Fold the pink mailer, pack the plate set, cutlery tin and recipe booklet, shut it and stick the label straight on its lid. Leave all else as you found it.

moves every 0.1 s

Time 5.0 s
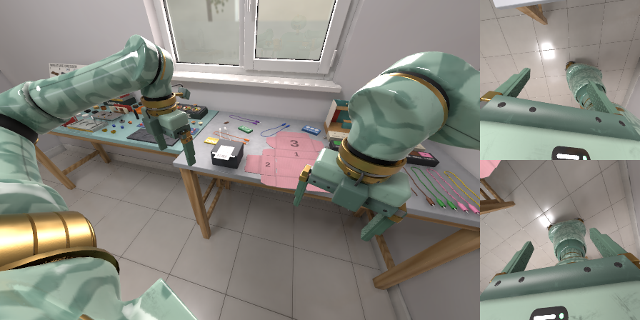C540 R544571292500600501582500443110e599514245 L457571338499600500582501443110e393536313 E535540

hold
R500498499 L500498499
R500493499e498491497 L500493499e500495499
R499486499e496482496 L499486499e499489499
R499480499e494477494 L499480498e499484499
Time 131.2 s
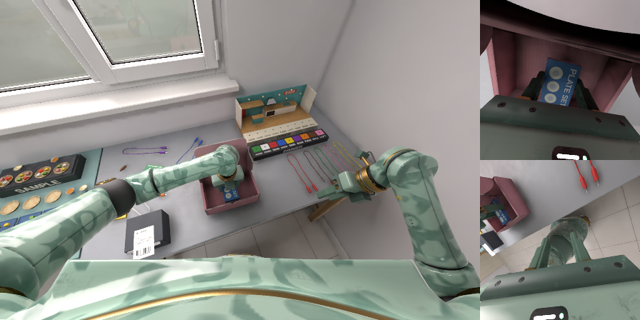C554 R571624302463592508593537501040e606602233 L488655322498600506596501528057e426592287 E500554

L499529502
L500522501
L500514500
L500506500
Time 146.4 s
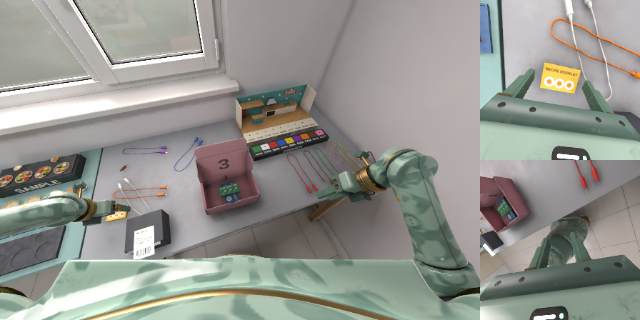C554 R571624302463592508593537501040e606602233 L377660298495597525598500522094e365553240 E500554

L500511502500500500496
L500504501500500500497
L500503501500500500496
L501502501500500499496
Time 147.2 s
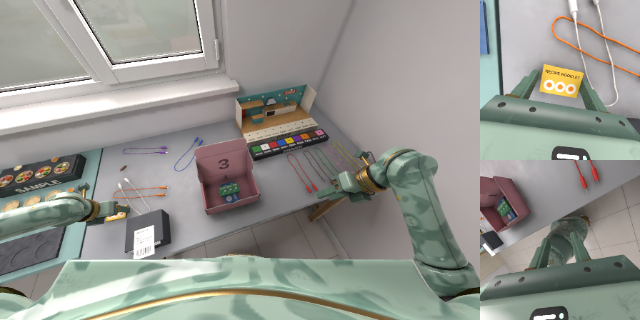C554 R571624302463592508593537501040e606602233 L376664299493597524598502522080e365555241 E500554

L502502501501500499496
hold
L503502501500500498496
hold
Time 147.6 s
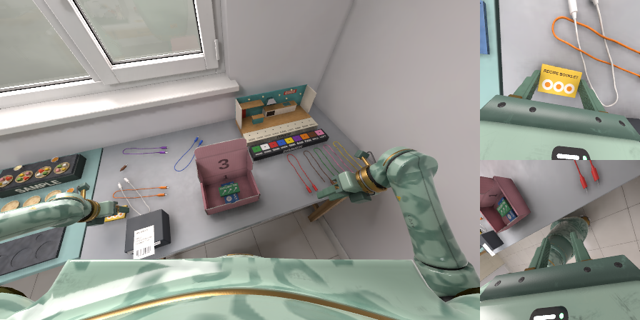C554 R571624302463592508593537501040e606602233 L376664299493597525598502522074e365555241 E500554

L502502501500500498496
hold
hold
L502502500501501499500
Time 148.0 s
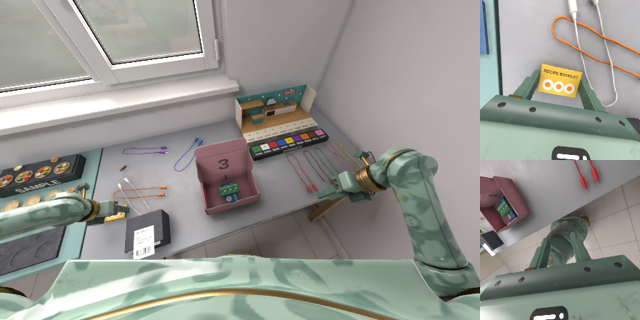C554 R571624302463592508593537501040e605602233 L376664299493597524597501522074e365556241 E500554

L502500500
L502491498
L502480496
L502473494
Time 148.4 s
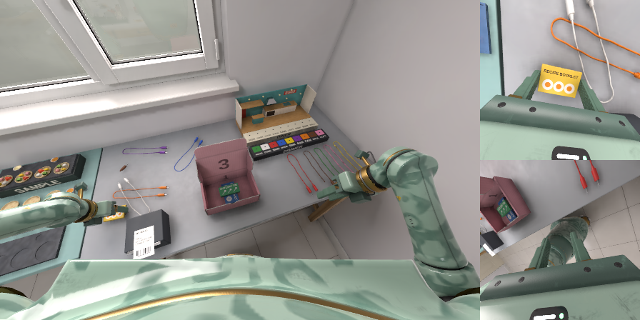C554 R571624302463592508593537501040e606602233 L377660298494597525598500521074e365552239 E500554

L502473494
L501483496
hold
hold
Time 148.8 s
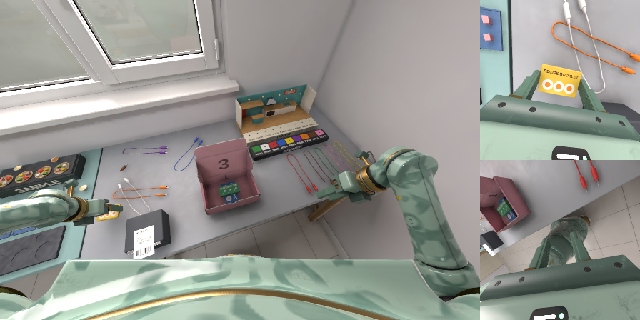C554 R571624302463592508593537501040e606602233 L377653296494597525598500521074e363546238 E500554

hold
L515483500
L530467500
L541466500
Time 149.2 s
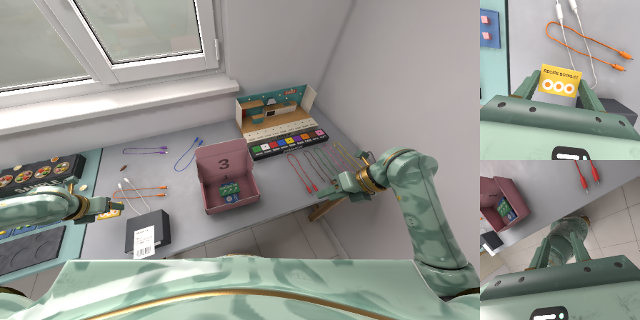C554 R571624302463592508593537501040e606602233 L381648296494597526598500522074e363542237 E500554

L546475500
L551485500499499500500
L555492500
L556495501500499500500e508535520
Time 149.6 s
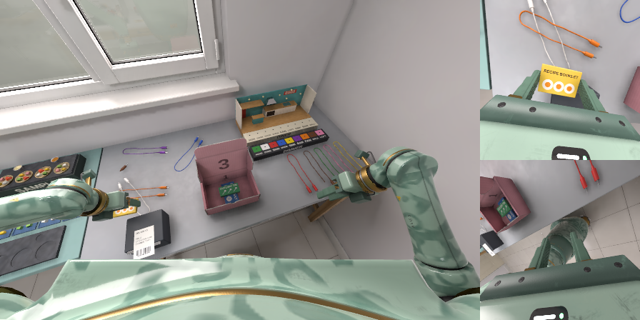C554 R571624302463592508593537501040e606602233 L401639297494597525597501523074e364548240 E500554

L557496501500499499500e511537524
L557496501
L556496500499499500500
L556496501
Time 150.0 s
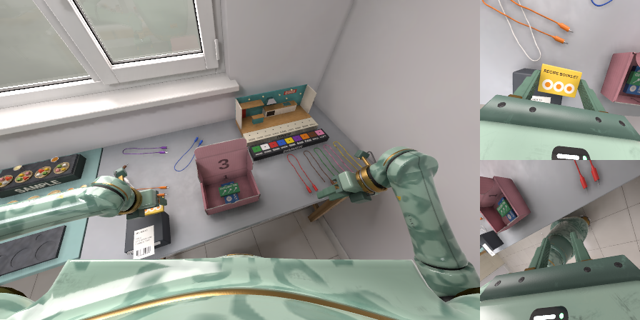C554 R571624302463592508593537501040e606602233 L428637297494597525597500524074e370565251 E500554

L556496501500499500500
L556497504
L555498506500499500500
L554500509
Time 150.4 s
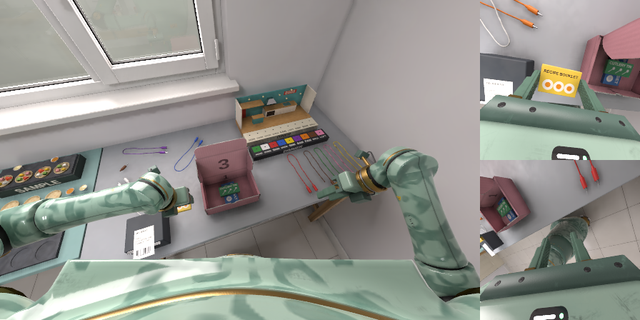C554 R571624302463592508593537501040e606602233 L451636299493597525597500526074e386582265 E500554

L554500511500499500500
L554501513
L554502516500499500500
L553503517
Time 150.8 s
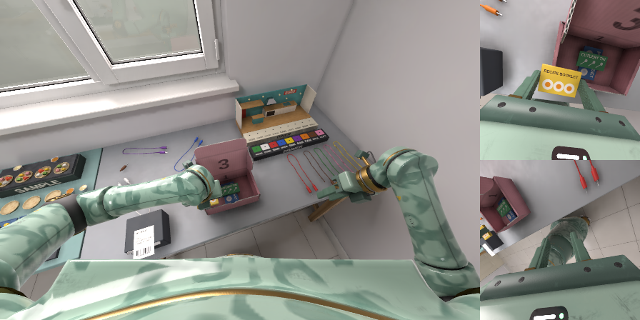C554 R571624302463592508593537501040e606602233 L471637304493597524596500527074e408592278 E500554

L550504518500499499500
L537508522
L521514526
L505521529501500499500
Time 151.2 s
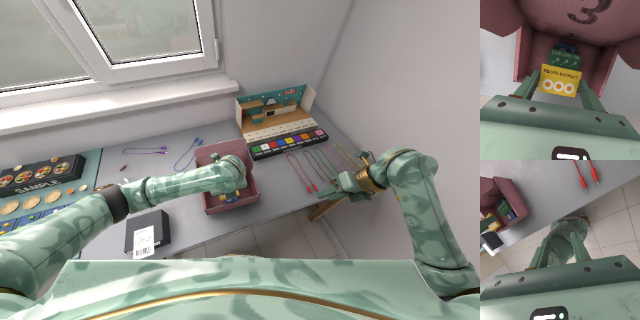C554 R571624302463592508593537501040e605602233 L490641314492597524596501528074e424594284 E500554

L495526529
L493529521
L495530511
L498524503e500503497
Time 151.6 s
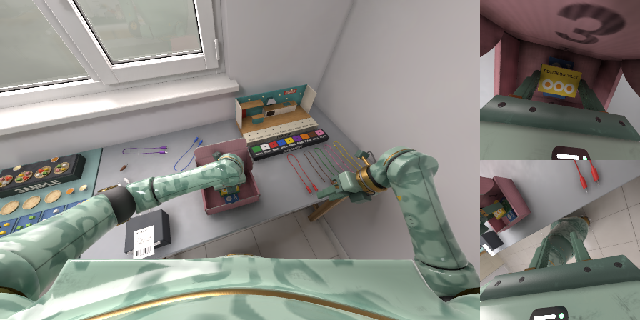C554 R571624302463592508593537501040e606602233 L489653323492597524596500528074e426595283 E500554

L498516501
L498507501
L498503500500500500514
L499501499
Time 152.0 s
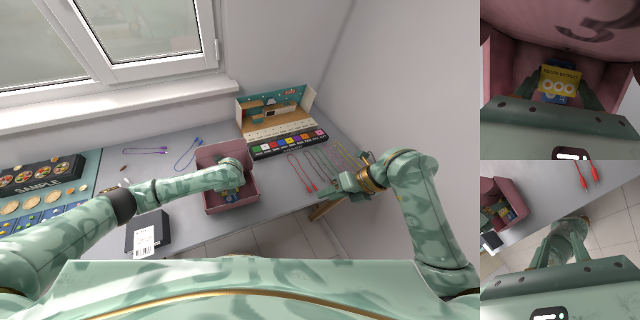C554 R571624302463592508593537501040e606602233 L488656323493597525596500528074e426595283 E500554

L499500499
L499498500
hold
hold
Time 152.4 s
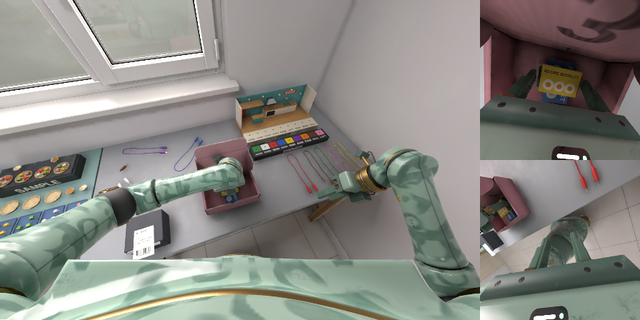C554 R571624302463592508593537501040e606602233 L488656323493597525596500528088e426595283 E500554

hold
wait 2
R503499500 L501485497
R505498500501500500500 L501471493
R504498499 L499466482
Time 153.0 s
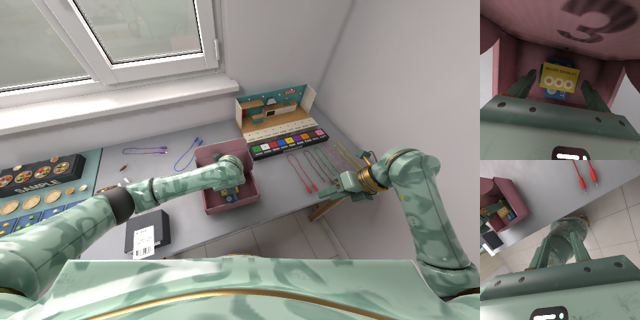C554 R571624302463592508593537501040e606602232 L488652322493597525596500528088e425595283 E500554

L495468470
L488472463
L480476464499501498500
L468481473498504495500
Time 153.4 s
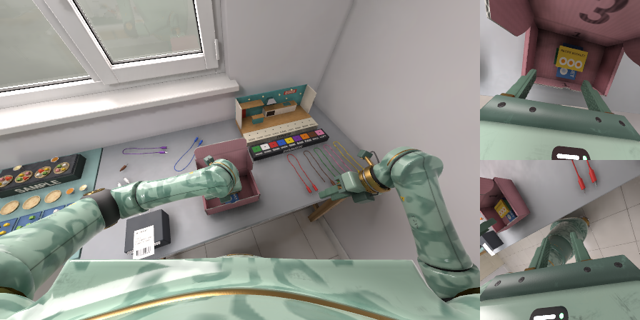C554 R572624302462592509593538501040e606602232 L484638309495597525596498528088e417594280 E500554

L458485484497507493500
L452488491497508491500
L450489495497509490500
L450489497496509489500
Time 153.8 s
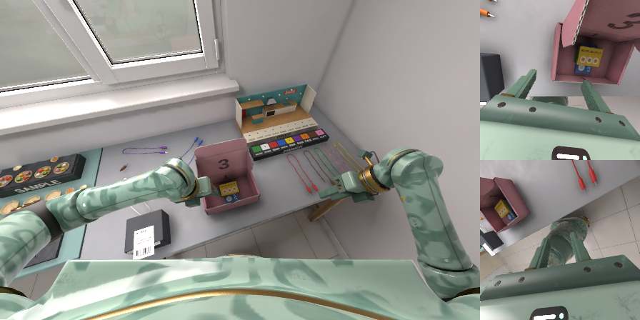C554 R572624302462592509593538501040e606602232 L466633304509597521598487517088e393586269 E500554

L451488497496509489500
L450488497497509489500
L450489497498509489500
L451489497497509489500
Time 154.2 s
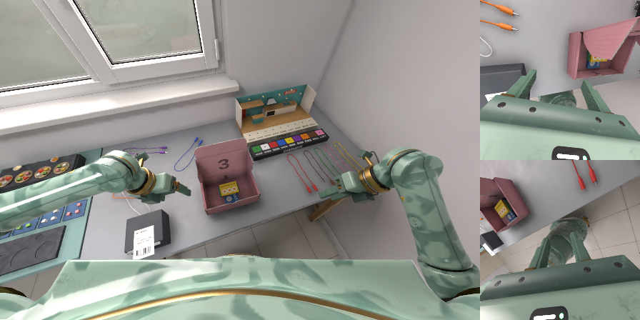C554 R572624302462592509593538501040e606602232 L445628302527595513596472506088e372567253 E500554

L454488498497509490500
L471492500499506494500
L489497501
hold
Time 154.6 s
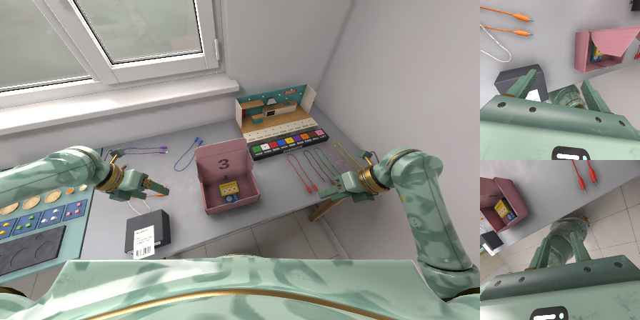C554 R572624302463592509593537501040e606602232 L432625302537592508593463498088e366554245 E500554

L501500500500500500500
hold
L500500499
B500500501
B497497507
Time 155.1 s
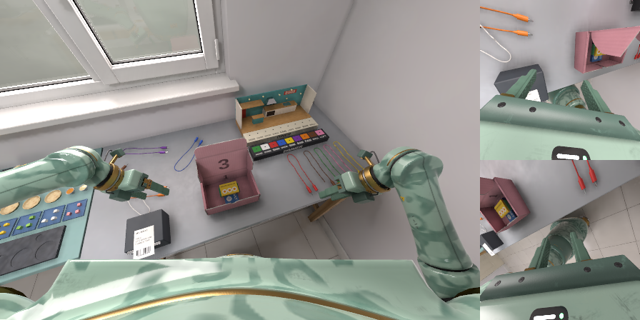C554 R572624302463592509593537501040e606602232 L432625302537592508593463498088e366554245 E500554

B491493520
B484487535
B479482548
B475477559
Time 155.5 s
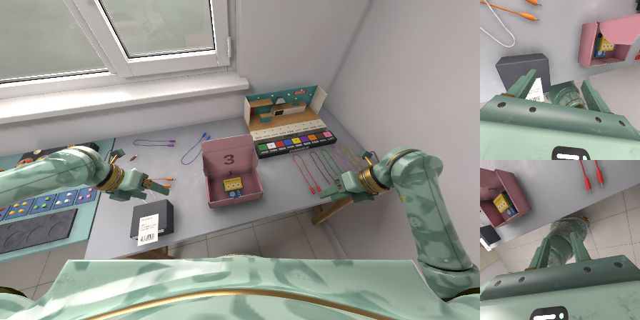C554 R572624301463592509593537501040e608602232 L432625302537592508593463498088e367554241 E500554

B471474568
B469472574
B468471576
B469471575
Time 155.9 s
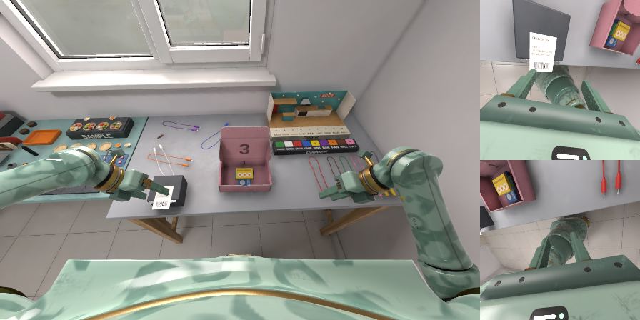C554 R572624302463592509593537501040e608602233 L432625302537592508593463498088e367554239 E500554

B470473571
B473475564
B477479554
B482484542
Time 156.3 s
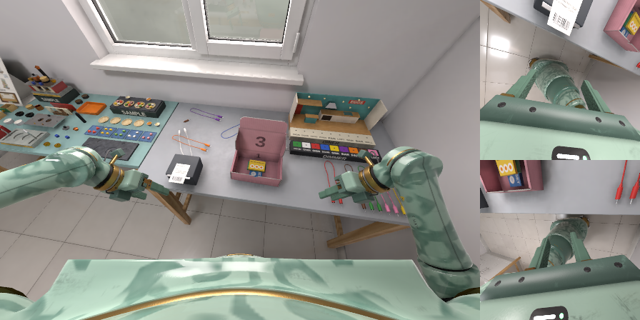C554 R572624302463592509593537501040e606602233 L432625302537592508593463498088e366554245 E500554

B488490528
B494496513
hold
hold
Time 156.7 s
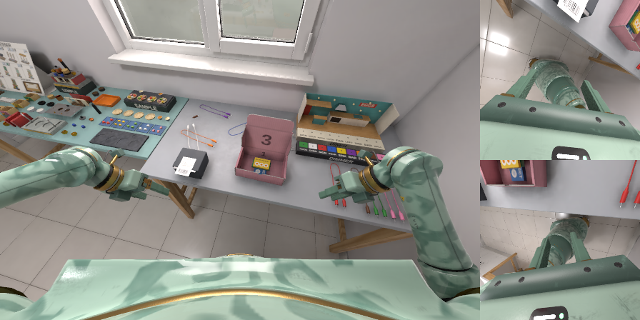C554 R572624302463592509593537501040e606602232 L432625302537592508593463498088e365554245 E500554

hold
hold
R496503506504494500496 L516497510504506502495
R491506514507487500492 L532494521507512503491
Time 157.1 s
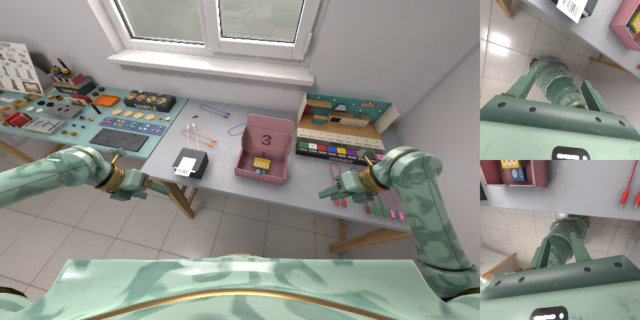C554 R571624303462592509593537505037e605603233 L434625303537593509593464495083e367557247 E500554

R490507518509484500500 L540493527508515503500
R491507518509484500496e477512512 L540493526509516504495
R490506516509484500500e475512512 L540493524509516504500
R489506515509484500496 L539492525509515503495
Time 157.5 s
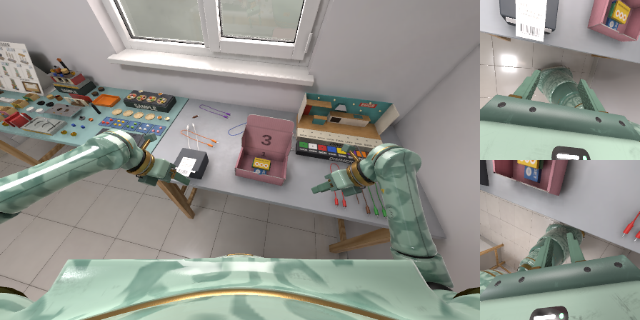C554 R567627310460591511588535531028e596608238 L451622314534593512591471470074e377571261 E500554

R490507516510485500500 L539493525509515503500
R490507517510485500496 L539493526509515504496
R490507516509484500500 L539493525509515504500
R490506516509484500496e479506513 L539493525509515503495
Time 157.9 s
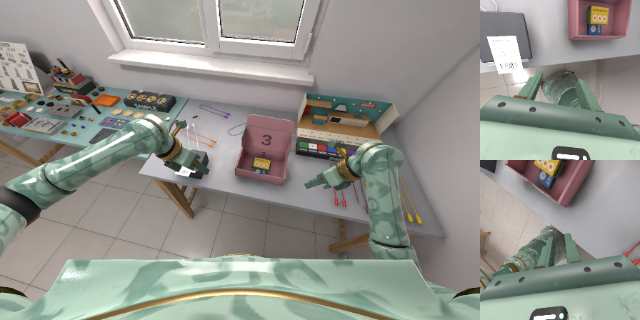C554 R563630317457589513578530555020e587611243 L467619325532593516583480447065e390577276 E500554

R491507516509485500500e478505512 L539493525509515503500
R491507516509485500496e479504512 L539493524510515503495
R491506515509485500500 L539493524510515503500
R490506515510484500497 L539493524509515503495
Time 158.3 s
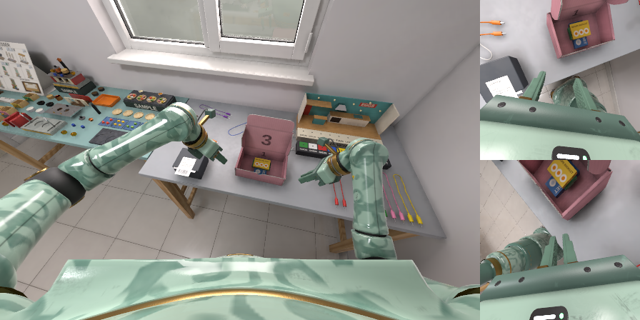C554 R560633322454588514566523572012e579612248 L482617335532592520571491430055e405579288 E500554

R490507516510484500500 L538492525509515503500
R491507516509485500500 L538493525509515503496
R491507516509485500500 L535493524509515503500
R491507515509485500492 L532491522510515503500
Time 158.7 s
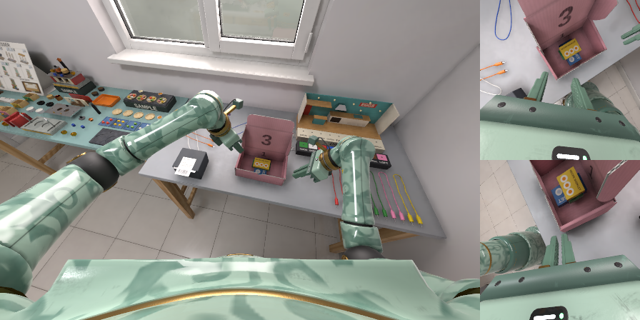C554 R556636329450586514547512587008e574612254 L498614345533591524554503416046e421577296 E500554

R491506515510485500500e489498513 L526490520510515503500
R491506514509485500500 L520489519509515503500
R494504509506491499500 L514488518509515503500
R498501503502497499500 L510487516509515503497
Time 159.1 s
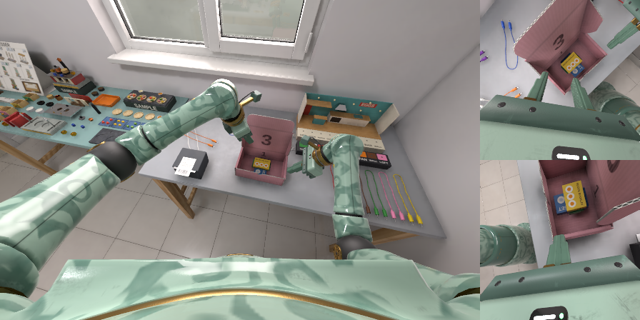C554 R552639336447584514526500597000e571611258 L509610355534590529530518406046e431574301 E500554

R500499499 L507486514510515503500
L505485514510515503500
L504485514509515503500
L504486514509515503500
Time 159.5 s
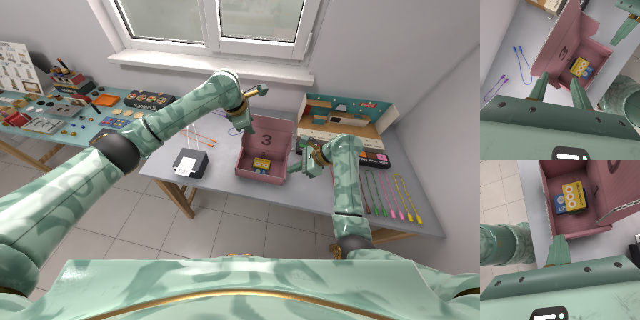C554 R552639336448584514526500597000e571611258 L511604361537587532507532405043e433570303 E500554

L504485514509514503500
L504485514509514503500
L505485514509515503500
L505487513509514503500
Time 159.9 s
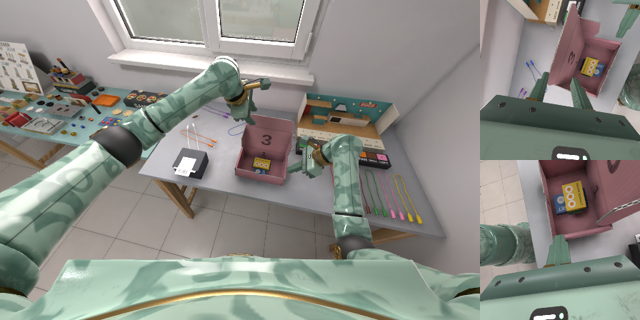C554 R552639336448584514526500597000e571611258 L513598368540585535486543411043e436566305 E500554

L502492507506509502500
L500496502
hold
hold
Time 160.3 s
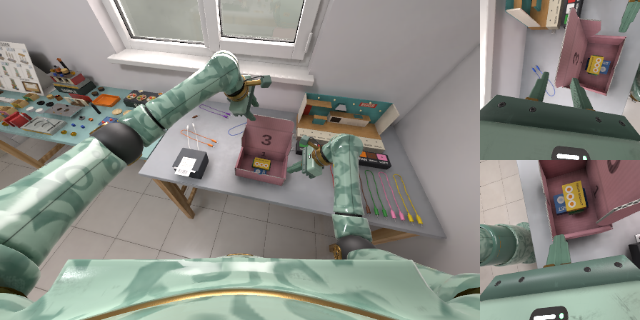C554 R552639336448584514526500597000e571611258 L514596370542584536478547415043e437565305 E500554

R495510500 L505511505
R491520500501500501500 L510522510500500500497
R492524500 L512527512500499500500
R496520500 L511524512
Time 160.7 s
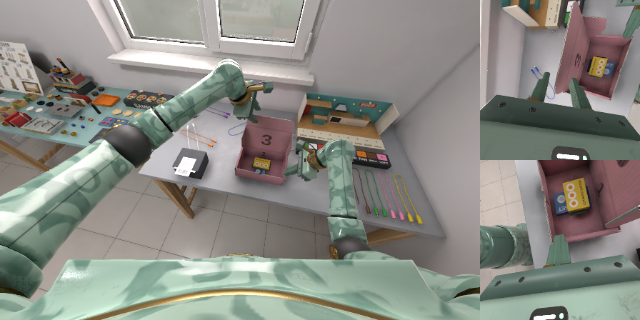C554 R549646336447584514526500597000e568611257 L517603373542584535478547415040e442567305 E500554

R498512500 L507515507
L502507503
hold
L500501502500500500495
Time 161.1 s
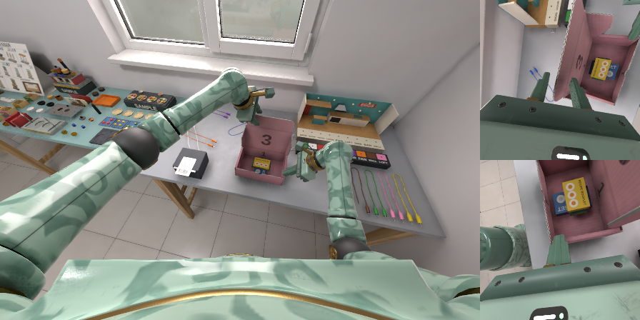C554 R549647337446583515526499597000e568611258 L518607375541584536478547415040e445568305 E500554

hold
hold
L501500502500500500495
hold
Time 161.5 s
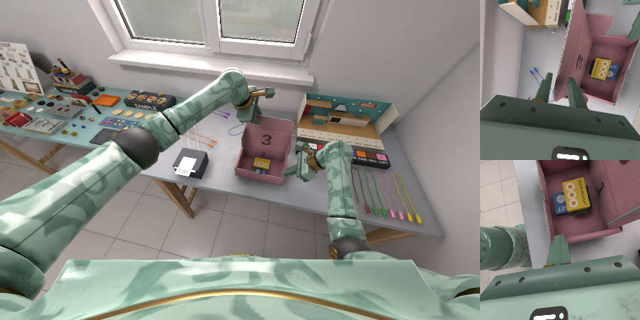C554 R549647337446583515526499597000e568611258 L518607375541584536478548415030e445568305 E500554

L500501501499500500495
L500501501
L500501502500500500495
hold
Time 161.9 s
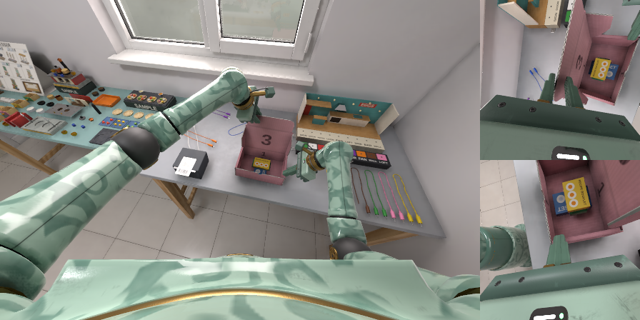C554 R549647337446583515526499597000e568611258 L518607375541584535478547415020e445567305 E500554

L500501501500500501495
hold
L501500502500500500495
hold
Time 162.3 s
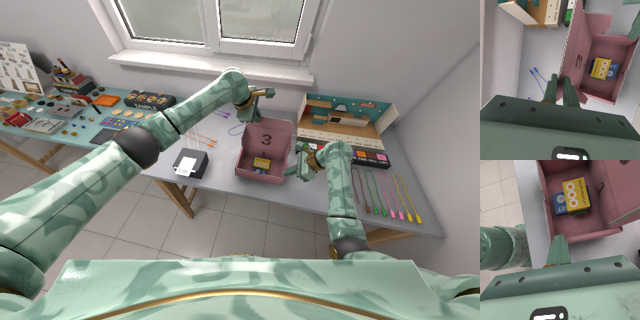C554 R549647337446583515526499597000e568611258 L518607375541584536478547415012e445567305 E500554

L501501502500500500497
hold
L500501502500500500497
hold
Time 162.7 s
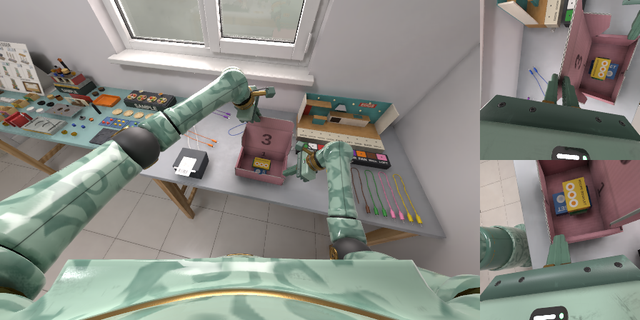C554 R549647337446583515526499597000e568611258 L518607375541584535478547414010e446567305 E500554

L501500502501500500497e504507496
Le508513493
Le510515492
Le511515492
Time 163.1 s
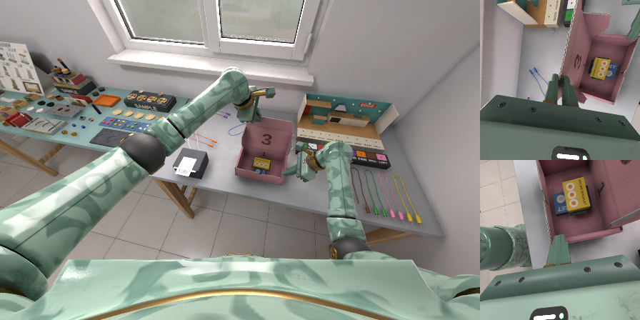C554 R549647337446583515526499597000e568611258 L518607375541584535478547414009e449571303 E500554

L500503502505500498500
L499505500511500496500e489526486
L498508498516499496500e481531483
L497510497517499495500e479530481
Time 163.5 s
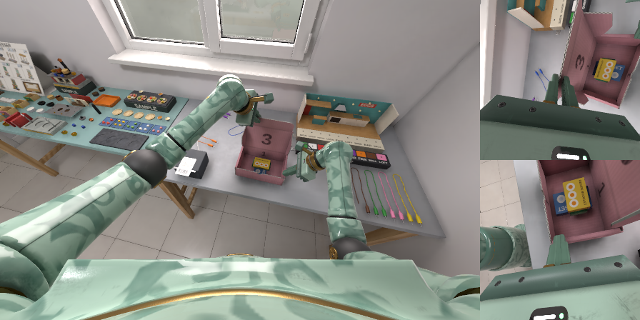C554 R549647337446583516526499597000e568611258 L518607374544577546480558421008e446580299 E500554

L498512498517500496497
L498512499517500496500
L498511499517499496500
L498508500517499495497
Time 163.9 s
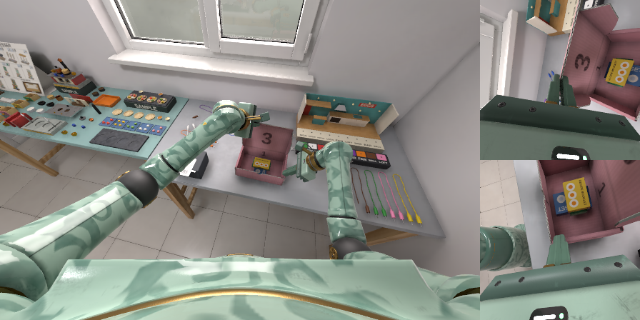C554 R549647337446583516526499597000e568612258 L518610372548563561483575436004e439590291 E500554

L498508500517500495500
L498506501517500495500
L498506501517499495500
L498506502517499495500
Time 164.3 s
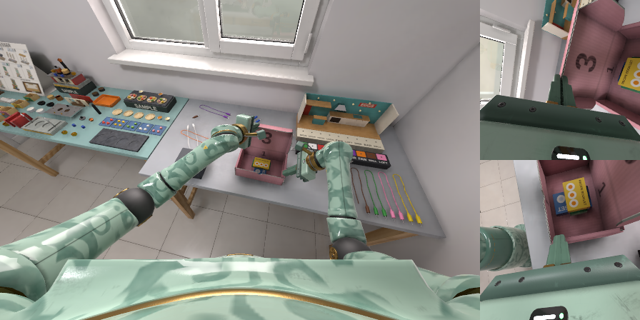C554 R549647337446583516526499597000e568611258 L518613371551541576489590459002e436598282 E500554

L498506502517499495505
L498506502516500495500
L498506502516500495500
L497506502517499495500
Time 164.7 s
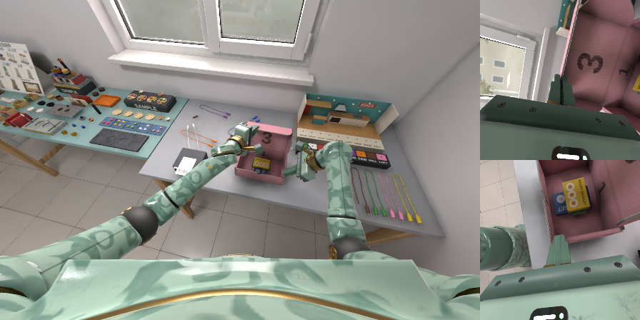C554 R549647337446583516526499597000e568611258 L518616371554519582495598482002e440605273 E500554

L497506503517499494500
R500510498 L497506503517499495500
L497506502513499496500
L497503501507499497531
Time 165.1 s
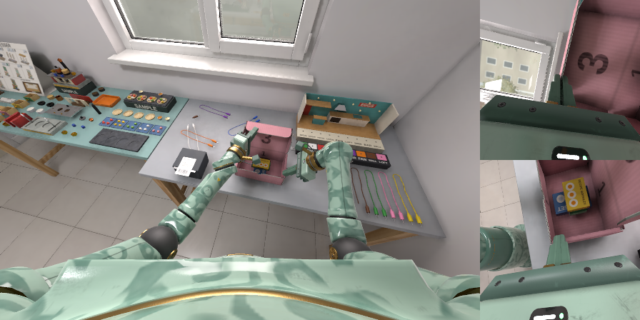C554 R549647337446583516526499597000e568611258 L518618371555497584500600504002e453609263 E500554

L494499495497499500500
L491496483489499502540
L489494476484499503540
L489493476482499504540
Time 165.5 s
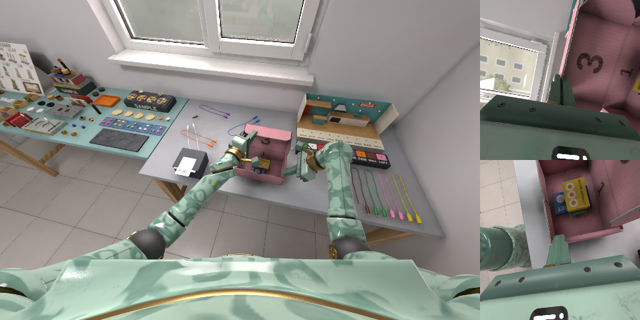C554 R549647337446583516526499597000e568611258 L515616364553508584497600492011e441610263 E500554

R499510498498500498500 L492491480482500504537
R500510498 L497490482482501504509
L499488486481501504500
L499487490481501505500
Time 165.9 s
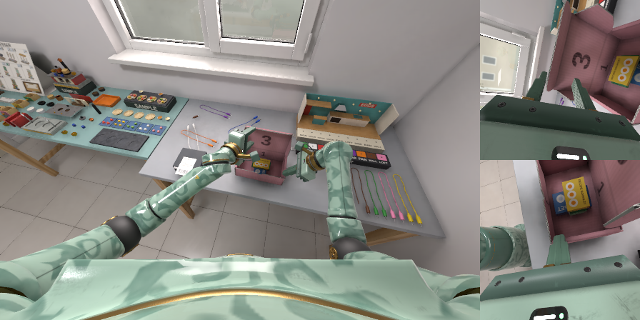C554 R549647337446583516526499597000e568611258 L513612357551533579492594467049e429605270 E500554

L500486495482501505500
L501485499482501505500
L503484503482501505500
L503484506481501505500
